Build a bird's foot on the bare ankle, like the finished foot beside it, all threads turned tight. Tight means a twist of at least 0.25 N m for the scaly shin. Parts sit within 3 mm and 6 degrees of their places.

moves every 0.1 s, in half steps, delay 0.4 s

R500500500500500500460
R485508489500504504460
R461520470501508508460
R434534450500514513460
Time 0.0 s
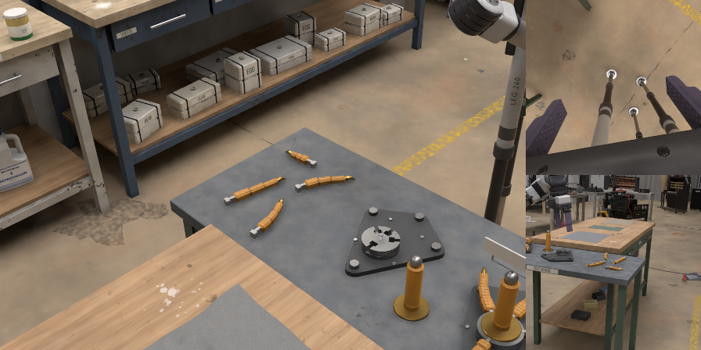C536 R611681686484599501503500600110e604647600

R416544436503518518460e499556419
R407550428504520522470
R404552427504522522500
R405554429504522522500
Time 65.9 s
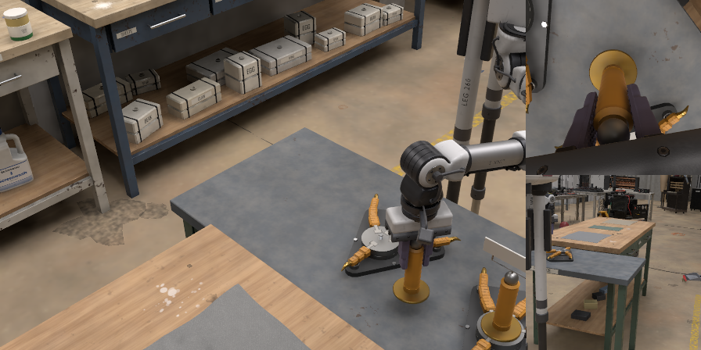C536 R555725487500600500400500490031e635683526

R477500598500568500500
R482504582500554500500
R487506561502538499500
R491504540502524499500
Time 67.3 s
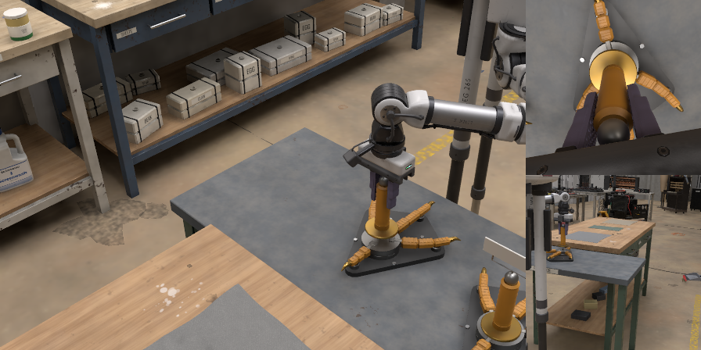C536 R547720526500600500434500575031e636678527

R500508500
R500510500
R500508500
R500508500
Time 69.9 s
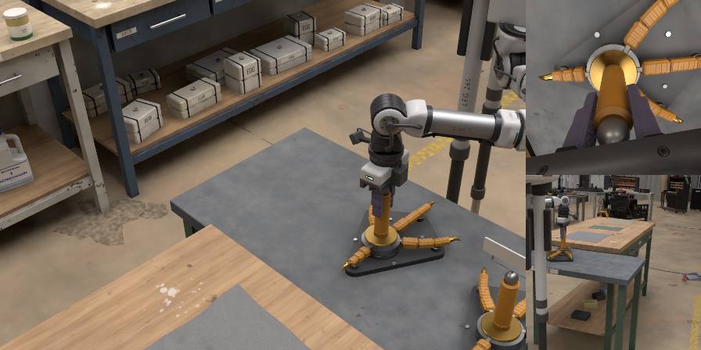C536 R547726526500600500573500568031e636681526

R503498501501612502500
R503498501501610502500e507482502
R503498501501610502500
R503498501501610502500
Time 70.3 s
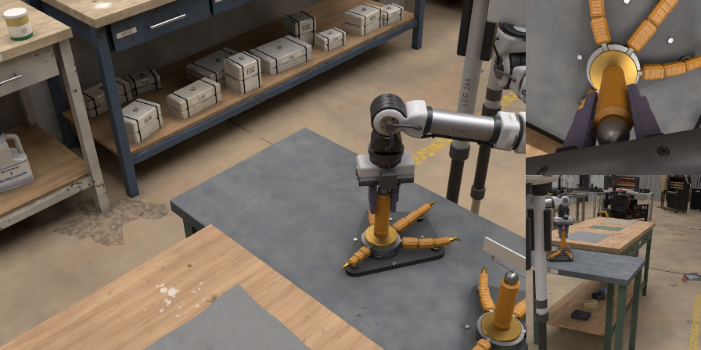C536 R547726526500600500600500493031e635682526

R503500501501604502512
R503500501501566502500
R503500501501524502500
hold
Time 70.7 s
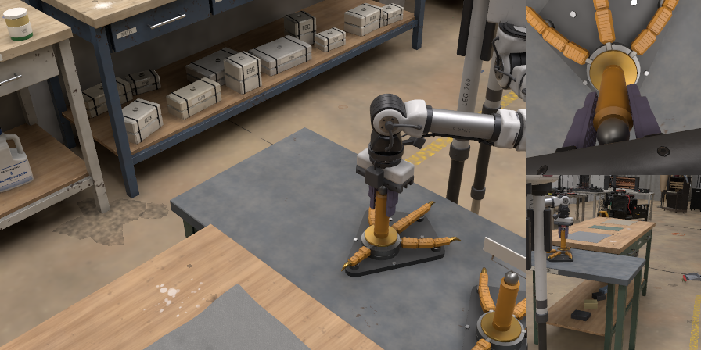C536 R547726526501600500563500422031e636681526

hold
R500500500500500500500
R500500500
hold
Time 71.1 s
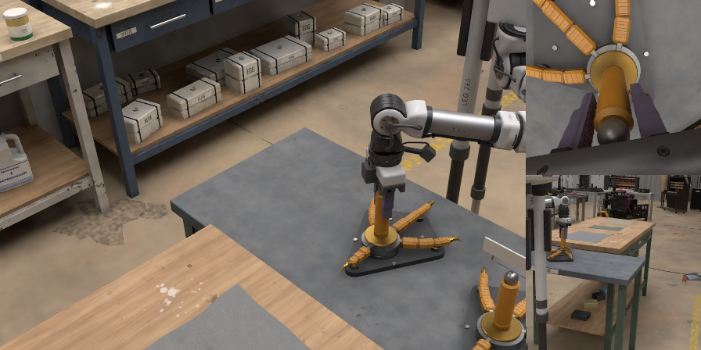C536 R547726526500600500518500402043e636682526

hold
R500500500500452500500
R500500500500404500500
R500500500500384500500
R499500498502382499500
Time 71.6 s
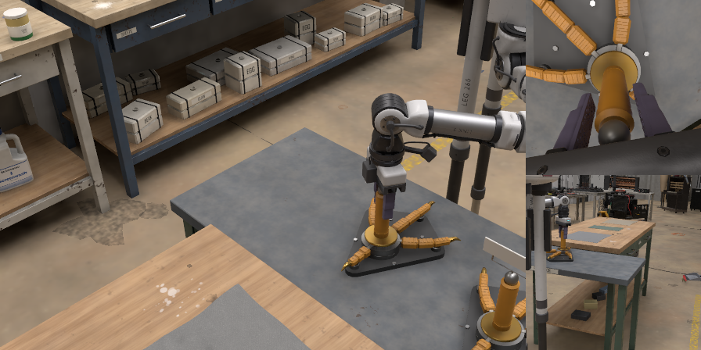C536 R547726526500600500518500402043e636682526

R499500498502382499500
R500500500500384500500
R500500500500384500500
R498498501500382500500
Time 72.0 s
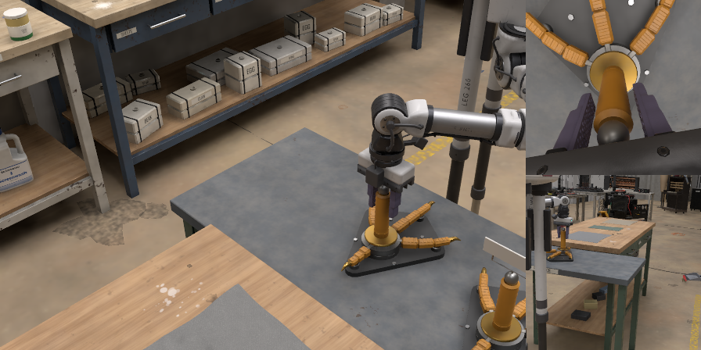C536 R547726526500600500575500434043e636680526

R499500498500382500500
R500500500500384500500
R500500500500384500500
R500500500500382500500
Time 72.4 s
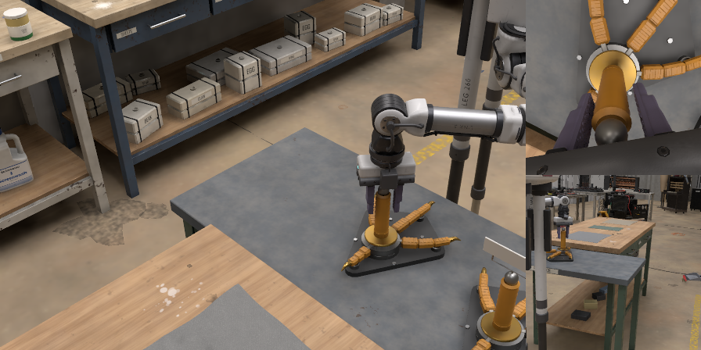C536 R547726526500600500599500514043e637677527

R500500500501382502500
R498498501501384502500
R500500500500384500500
R498500501502384499500e497486503
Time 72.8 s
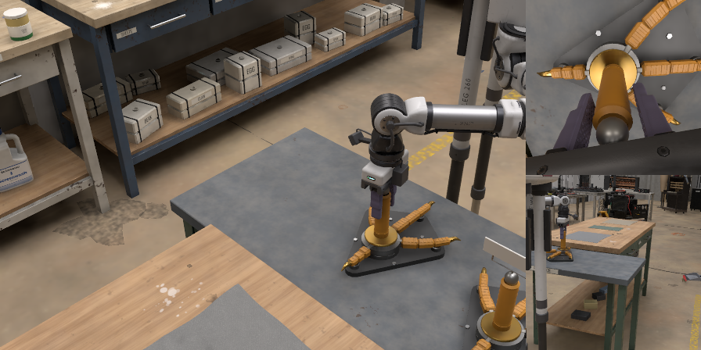C536 R547726526500600500553500585043e637673527

R498500501502382499500
R499500498500382500500
R500500500500384500500
R500500500500384500500
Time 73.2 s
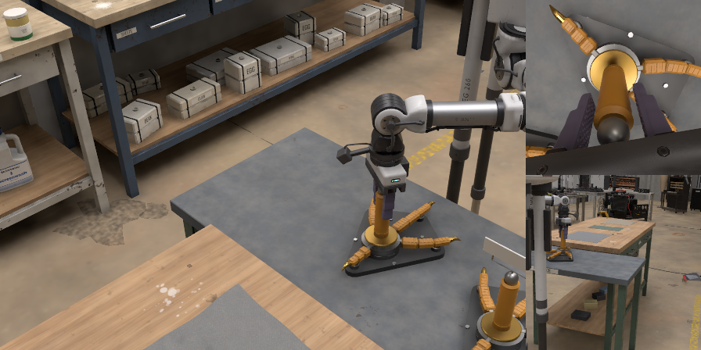C536 R547726526500600500470500595043e637669528

R500500500500382500500
R500500500500382500500e499492503
R500498500500384500500e499506498
R500500500502392499460
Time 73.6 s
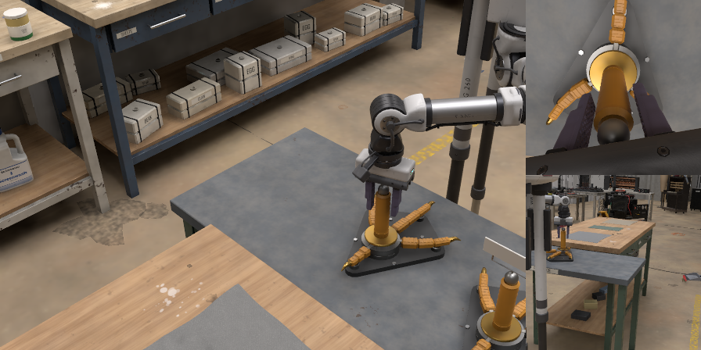C536 R547726526500600500408500539043e637665530

R499500498500430500460
R500500500500474500460
hold
hold
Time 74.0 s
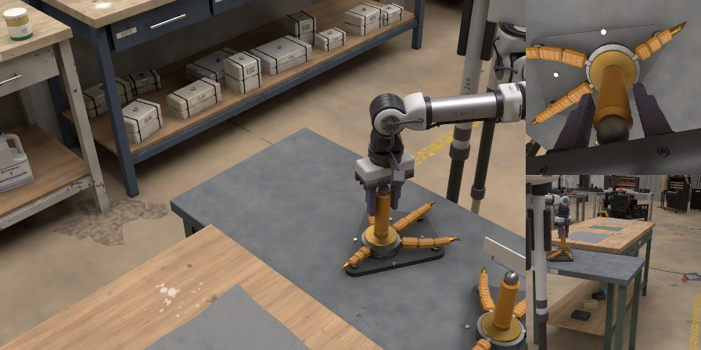C536 R547726526500600500410500456043e637662530

R500500500500500500467
hold
hold
R499500498500548500500
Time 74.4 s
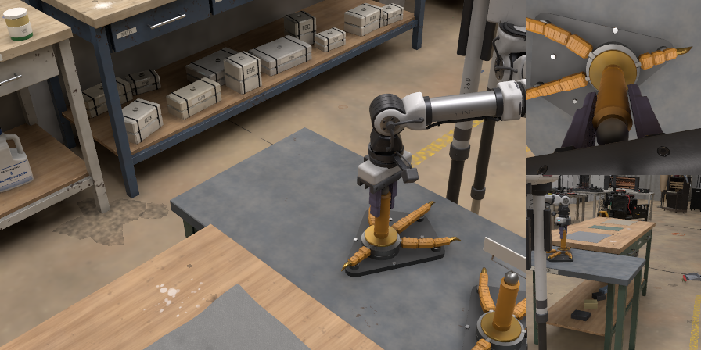C536 R547726526500600500421500438031e636661531

R499500498500596500500
R499500498500614500500
R499500498498616501500
R499500498498618501500
R499500498498618501500
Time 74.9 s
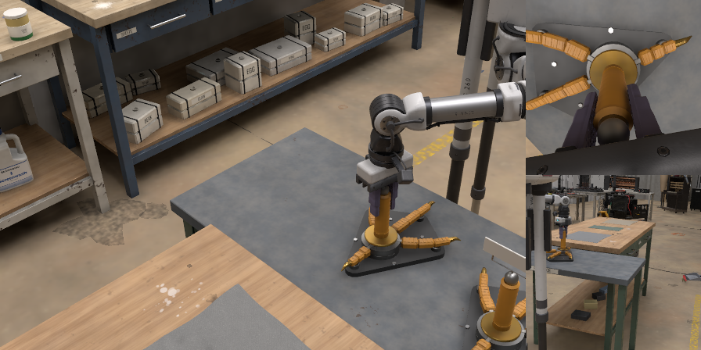C536 R547726526500600500409500458031e636662531

R499500498499616503500
R499500498499614503500
R499500498499616503500
R499500498499616503500
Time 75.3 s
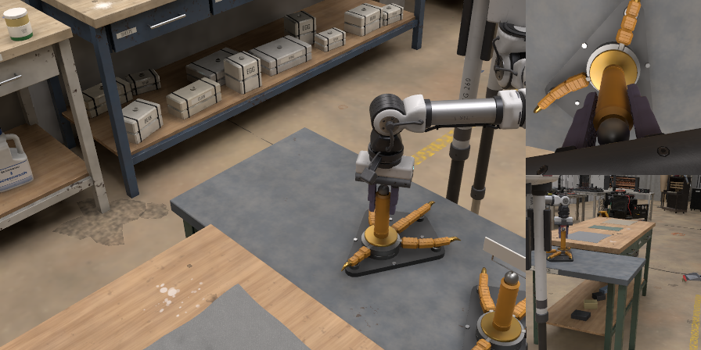C536 R547726526501600500409500541031e637667529

R499500498501616502500
R499500498501616502500
R499500498501616502500
R499500498501616502500
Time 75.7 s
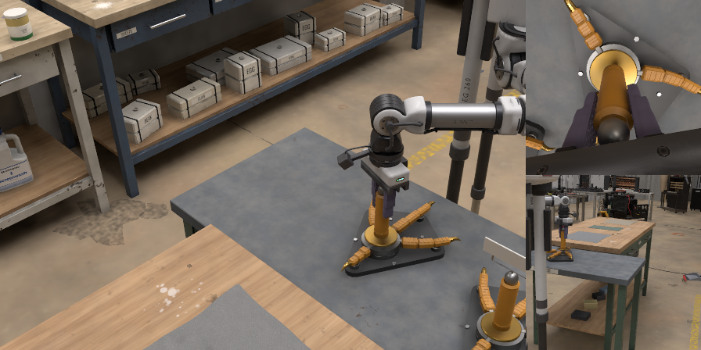C536 R547726526500600500471500596031e637671528

R499500498501616502500
R499500498501616502500
R499500498501614502500e499524496
R499500498501614502500
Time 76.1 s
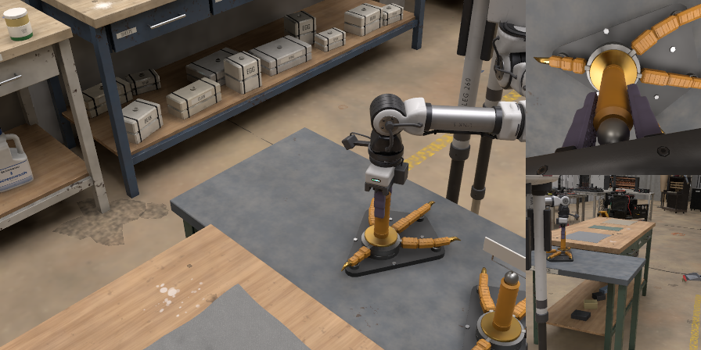C536 R547726526500600500554500584031e636675527

R499500498501616502500
R499500498501616502500
R499500498501616502500
R499500498501616502500
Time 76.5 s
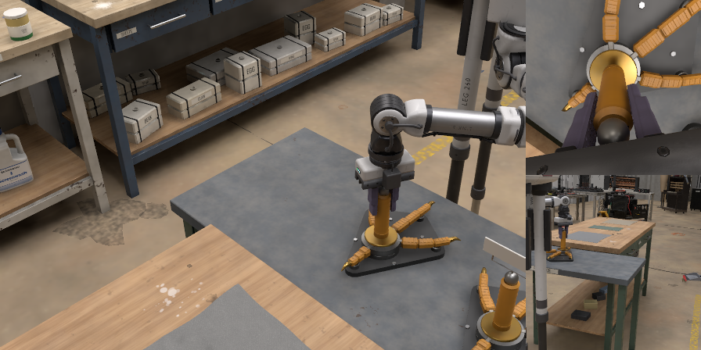C536 R547726526500600500599500515031e636679527

R499500498500616500500
R499500498500608500512
R499500498500568500500
R499500498500526500500
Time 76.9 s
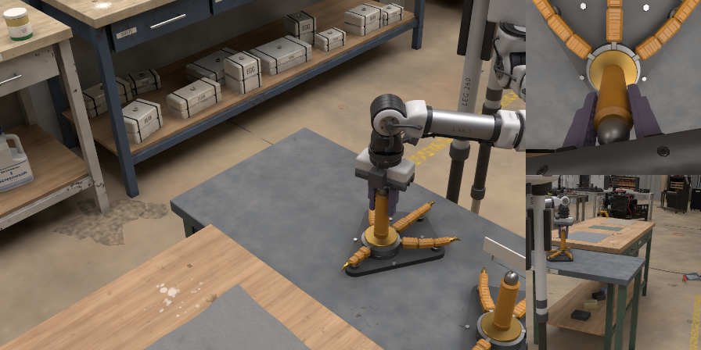C536 R547726526500600500576500435031e636681526

hold
hold
hold
hold
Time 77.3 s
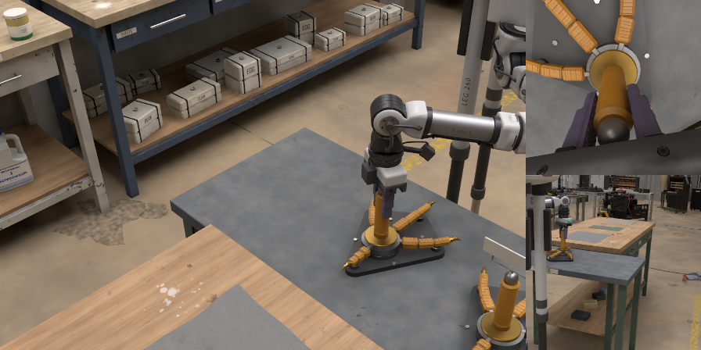C536 R547726526500600500524500403031e635683526

hold
R500500500500452500500
R500500500502402499500
R500500500502384499500
R500500500500384500500e504496500
R500500500500382500500
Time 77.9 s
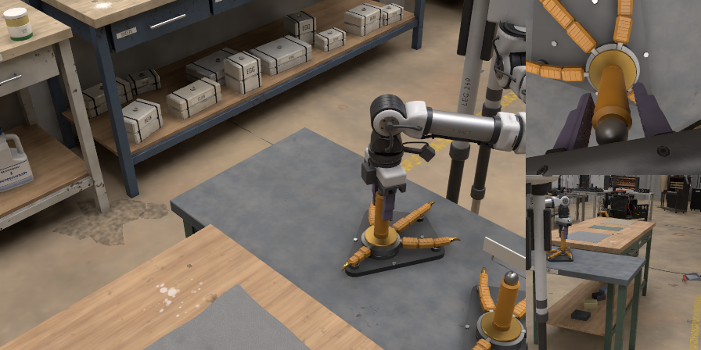C536 R547726526500600500523500403043e635683526

R500500500500382500500
R500500500500382500500
R500500500500382500500
R500500500502382499500
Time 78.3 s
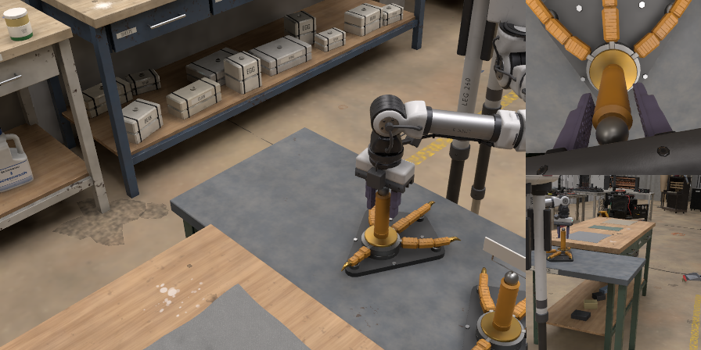C536 R547726526500600500585500447043e636681526

R500500500503382501500
R500500500500384500500
R500500500500384500500
R498500501500382500500e501490502
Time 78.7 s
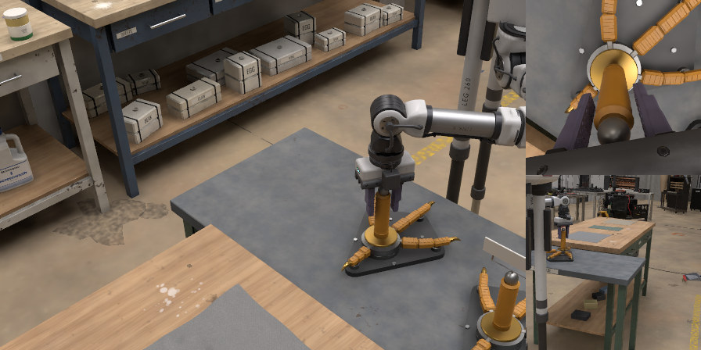C536 R547726526500600500595500531043e636678527

R500500500500382500500
R500500500500382500500
R500498500500382500500
R500498500502384499500
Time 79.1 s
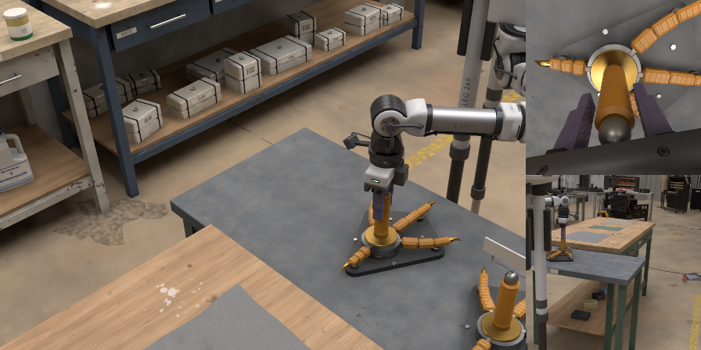C536 R546726526500600500538500592043e637675527

R500500500502384499500
R500500500500382500500
R500500500500382500500
R501500502500382500500
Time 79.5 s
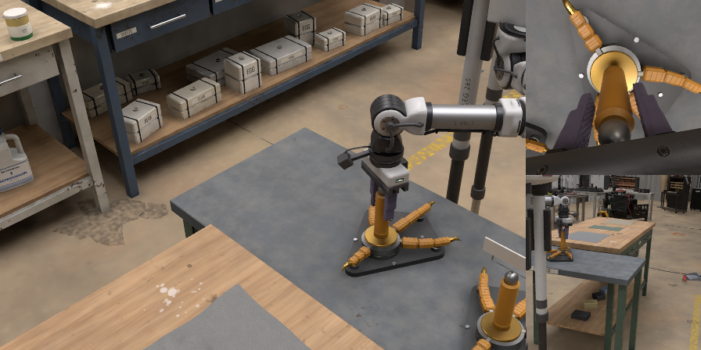C536 R546726526500600500453500588043e637672528

R500500500500382500500
R500500500500384500500e500480506
R500500500502384499500
R500500500502382499500
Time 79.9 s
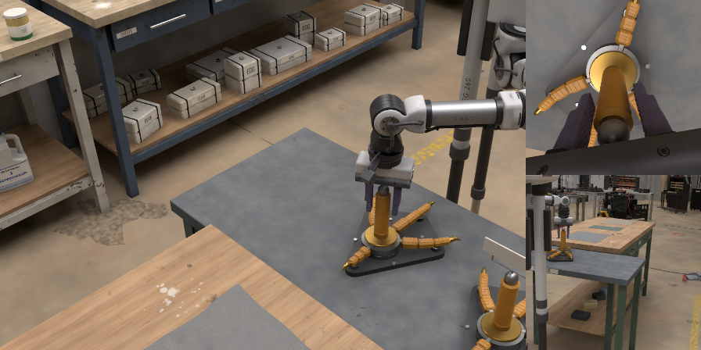C536 R547726526500600500402500522043e637667529

R500500500500390500460
R500500500500430500460
R500500500500474500460
R500500500
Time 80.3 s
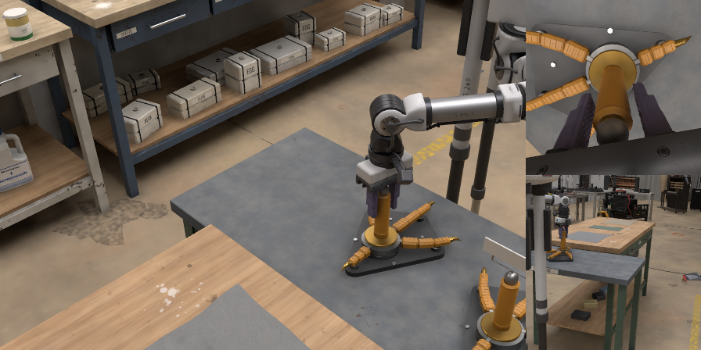C536 R547726526500600500420500440043e636662531

hold
R500500500500502500468
hold
R499500498500500500500
